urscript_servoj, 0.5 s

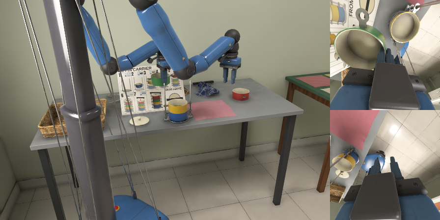R joints 17 25 90 0 -115 -19, 548 -355 267, 0 0 -100, 3 -100 0, 30. L joints -28 15 99 0 -114 -1, 462 11 232, 0 0 -100, -48 -88 0, 6. Torso joints 841. Base. Camera -688 -907 715, 71 57 -42, 61 -79 -4
servoj([0.2910, 0.4297, 1.5748, 0.0014, -2.0054, -0.3234]) # right
rq_move(173) # right
servoj([-0.4929, 0.2565, 1.7221, -0.0002, -1.9826, -0.0093]) # left
rq_move(238) # left
set_torso([0.841])
set_base([0.000, 0.000, 0.0000])

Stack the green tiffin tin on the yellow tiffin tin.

servoj([0.2913, 0.4278, 1.5792, 0.0020, -2.0076, -0.3234]) # right
servoj([-0.5860, 0.4285, 1.5127, -0.0045, -1.9406, -0.1004]) # left
rq_move(254) # left
set_base([0.000, 0.000, -0.0003])
